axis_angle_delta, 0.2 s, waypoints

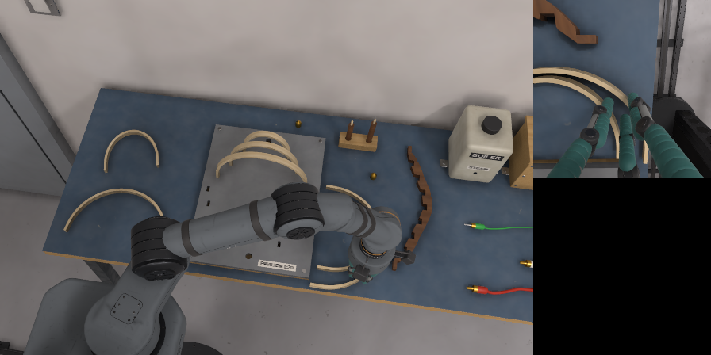R 337 -484 29, 0 1 -100, -75 -67 0, 25. Base. Camera -140 -319 1400, 46 7 -88, 15 -99 0

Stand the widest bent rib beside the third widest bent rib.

position: 0.1 -0.1 -1.8; rotation: -0.08 -0.04 1.00 0.8
base: 0.0 0.1 0.0
